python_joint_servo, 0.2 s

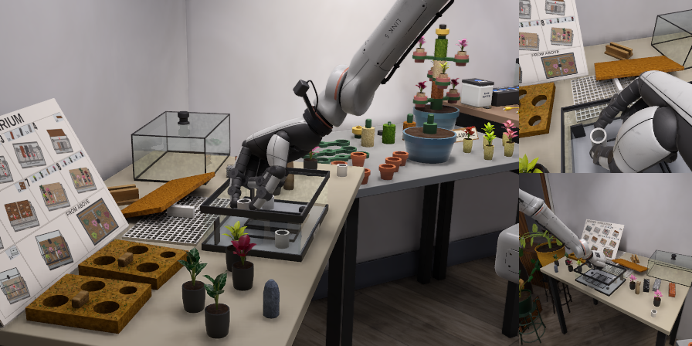R joints -13 32 111 92 24 -74, 650 282 84, -11 56 -82, 99 6 -10, 3, tips 20 46 176, 32 88 180, 8 52 100, -13 48 93, -28 48 86. Torso joints 514. Base. Camera -283 1081 526, 71 -63 -30, -66 -75 0
arm.servo_j([-0.226, 0.552, 1.940, 1.598, 0.426, -1.290])
arm.gripper.move(0.003)
arm.move_thumb(0.020, 0.046, 0.176)
arm.move_index(0.032, 0.088, 0.180)
arm.move_middle(0.008, 0.052, 0.100)
arm.move_ring(-0.013, 0.048, 0.093)
arm.move_little(-0.028, 0.048, 0.086)
torso.move(0.514)
base.move(0.000, 0.000, 0.000)

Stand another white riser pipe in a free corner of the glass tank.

arm.servo_j([-0.245, 0.588, 1.942, 1.722, 0.430, -1.410])
arm.gripper.move(0.000)
arm.move_thumb(0.021, 0.049, 0.176)
arm.move_index(0.031, 0.085, 0.179)
arm.move_ring(-0.014, 0.048, 0.093)
arm.move_little(-0.027, 0.049, 0.086)
